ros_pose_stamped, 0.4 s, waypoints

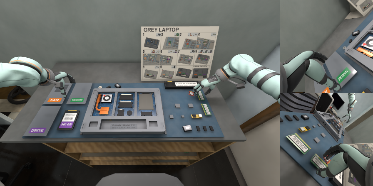R 545 -331 35, 0 0 -100, 0 100 0, 39, tips 13 13 105, 20 65 105, 6 65 105. L 512 333 114, 0 0 -100, -100 2 0, 76, tips 13 5 105, 20 -84 105, 5 -84 105. Base. Head 0 43. Camera 140 0 525, 64 0 -77, 0 -100 0
right_pose: {position: {x: 0.5451, y: -0.3314, z: 0.0347}, orientation: {x: -0.002, y: 1.000, z: 0.002, w: 0.002}}
right_gripper: {position: 0.0388}
right_thumb: {thumb_x: 0.0131, thumb_y: 0.0134, thumb_z: 0.1047}
right_index: {index_x: 0.0199, index_y: 0.0646, index_z: 0.1054}
right_middle: {middle_x: 0.0057, middle_y: 0.0649, middle_z: 0.1053}
left_pose: {position: {x: 0.5119, y: 0.3326, z: 0.1138}, orientation: {x: -0.701, y: 0.713, z: 0.003, w: 0.000}}
left_gripper: {position: 0.0763}
left_thumb: {thumb_x: 0.0126, thumb_y: 0.0051, thumb_z: 0.1047}
left_index: {index_x: 0.0199, index_y: -0.0839, index_z: 0.1054}
left_middle: {middle_x: 0.0055, middle_y: -0.0837, middle_z: 0.1054}
base: {forward: 0.0000, left: 0.0000, turn_left: 0.000}
head: {pan: -0.001, tilt: 0.752}

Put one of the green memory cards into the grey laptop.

right_pose: {position: {x: 0.5448, y: -0.3315, z: 0.0237}, orientation: {x: -0.001, y: 1.000, z: 0.003, w: 0.002}}
right_gripper: {position: 0.0387}
right_thumb: {thumb_x: 0.0131, thumb_y: 0.0136, thumb_z: 0.1046}
right_index: {index_x: 0.0207, index_y: 0.0647, index_z: 0.1054}
right_middle: {middle_x: 0.0056, middle_y: 0.0652, middle_z: 0.1053}
left_pose: {position: {x: 0.5120, y: 0.3324, z: 0.1138}, orientation: {x: -0.701, y: 0.713, z: 0.003, w: 0.000}}
left_thumb: {thumb_x: 0.0127, thumb_y: 0.0051, thumb_z: 0.1047}
left_index: {index_x: 0.0198, index_y: -0.0836, index_z: 0.1053}
left_middle: {middle_x: 0.0054, middle_y: -0.0839, middle_z: 0.1054}
